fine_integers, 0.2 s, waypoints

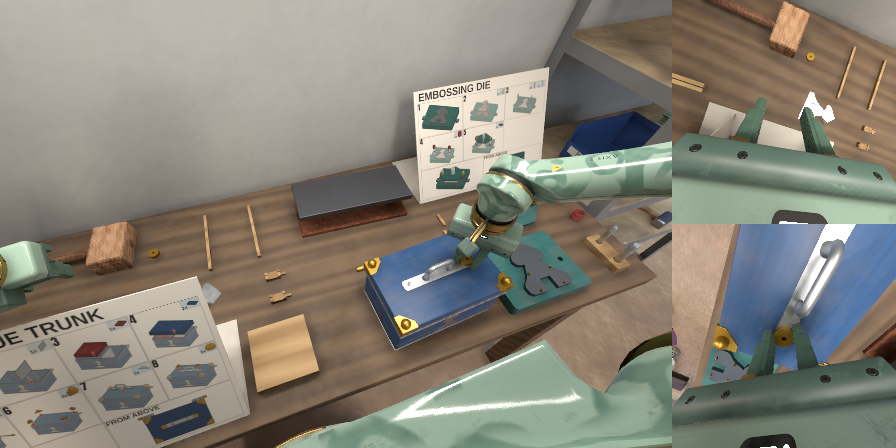R 333 -394 955, 0 -1 -100, 76 65 -1, 24. L 475 312 1072, 49 5 -87, 10 -99 0, 44. Base. Camera 100 -26 1502, 59 -21 -78, -34 -94 0
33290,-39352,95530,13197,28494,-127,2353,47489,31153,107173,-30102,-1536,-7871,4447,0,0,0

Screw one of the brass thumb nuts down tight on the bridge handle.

33310,-39368,95506,19977,24147,-120,17,47512,31182,107160,-30105,-1542,-7872,4447,-5,9,0
